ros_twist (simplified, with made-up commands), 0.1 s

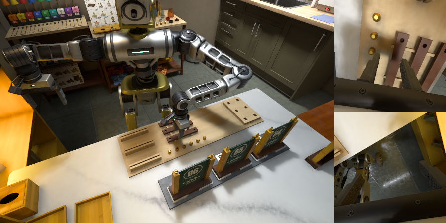R 249 -400 1032, 0 0 -100, 0 -100 0, 110. L 339 132 832, 1 -2 -100, -96 -26 -1, 40. Base. Camera 854 4 1512, -70 10 -71, 16 99 -1

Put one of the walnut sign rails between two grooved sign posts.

right_twist: {linear: {x: 0.000, y: 0.000, z: 0.000}, angular: {x: 0.00, y: 0.00, z: 0.00}}
right_gripper: {position: 0.110}
left_twist: {linear: {x: -0.050, y: -0.002, z: -0.049}, angular: {x: 0.10, y: 0.00, z: 0.00}}
left_gripper: {position: 0.040}
cmd_vel: {linear: {x: 0.000, y: 0.000}, angular: {z: 0.00}}
